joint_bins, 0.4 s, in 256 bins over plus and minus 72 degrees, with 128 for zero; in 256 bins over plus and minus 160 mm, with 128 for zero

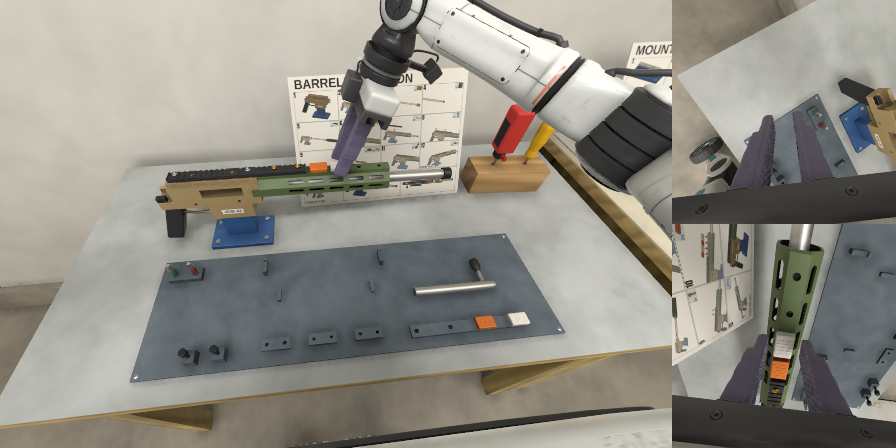R joints 85 20 -72 64 93 -88 -47, 580 -61 998, 0 34 -94, -100 0 0, 38. L joints 107 97 -83 131 94 -95 -76, 352 400 1064, 31 0 -95, 89 -34 29, 22. Torso joints 381. Base. Head -6 51. Camera 146 -8 1344, 63 -7 -78, -10 -99 0

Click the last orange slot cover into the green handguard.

130 140 127 145 133 127 134 76 128 128 128 128 128 128 128 44 128 128 128 128 128 128
